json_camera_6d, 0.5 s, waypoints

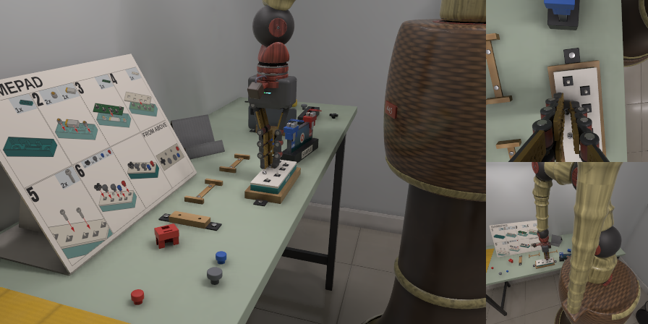R 61 -8 967, 1 93 35, 91 14 -39, 8. Base. Camera 382, 0 -94 -35
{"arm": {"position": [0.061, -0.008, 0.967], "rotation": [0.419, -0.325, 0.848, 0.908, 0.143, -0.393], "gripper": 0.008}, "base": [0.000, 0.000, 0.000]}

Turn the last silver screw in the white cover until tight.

{"arm": {"position": [0.065, -0.006, 0.965], "rotation": [0.955, -0.109, 0.277, 0.298, 0.331, -0.896], "gripper": 0.014}, "base": [0.000, 0.000, 0.000]}
